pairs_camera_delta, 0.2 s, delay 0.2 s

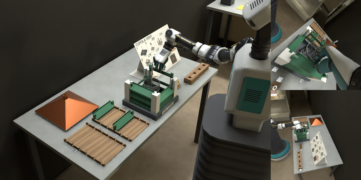R 154 -125 1922, -13 73 67, -64 46 -62, 0, tips 14 40 124, 23 53 126, 6 53 125, -10 43 56, -22 42 51. Base. Camera 1222, 1 -81 -58

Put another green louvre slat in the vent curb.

position x=-1 y=+23 z=+17 rotation rx=+0.0 ry=+0.1 rz=-0.2 thumb thumb_x=+1 thumb_y=+11 thumb_z=-4 index index_x=-1 index_y=-6 index_z=-2 middle middle_x=+0 middle_y=-5 middle_z=-2 ring ring_x=+0 ring_y=+0 ring_z=+0 little little_x=+0 little_y=+0 little_z=+0 | base forward=+0 left=+0 turn_left=+0.0
